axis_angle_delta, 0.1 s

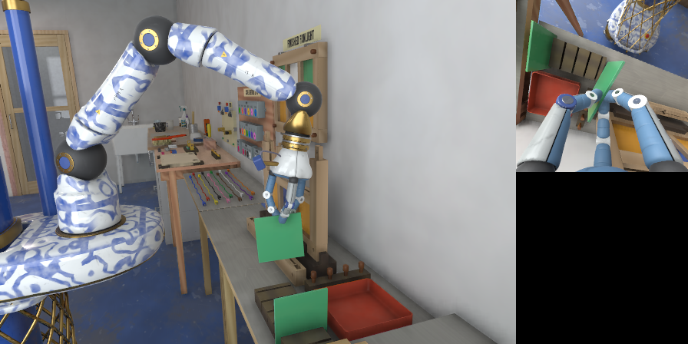R 479 -231 996, -22 0 -98, 17 99 -3, 0, tips 0 -7 146, 6 7 145, -6 7 145. Base. Camera 231 -914 1263, 27 94 -22, 96 -29 -4

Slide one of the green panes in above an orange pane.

position: 1.4 3.6 3.8; rotation: 0.03 -0.07 -1.00 9.5; gripper: 3.6; thumb: 0.0 3.0 -2.2; index: -3.1 -2.1 -3.1; middle: 3.0 -2.0 -3.0
base: 0.0 0.0 0.0
